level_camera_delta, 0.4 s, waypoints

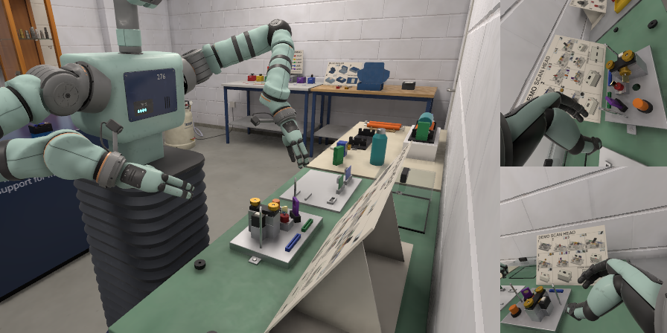R -141 258 564, 54 57 62, 75 0 -66, 35, tips 13 15 104, 20 63 105, 6 63 105. L 127 306 836, 23 97 5, -31 3 95, 40, tips 13 -13 105, 17 -65 105, 3 -66 106. Base. Camera 469, -1 36 93, 100 2 0

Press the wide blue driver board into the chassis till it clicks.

R500500501500500500501t500500500i500501500m500500500 L611512610492458513500t500500500i500501500m500500500 B500500500
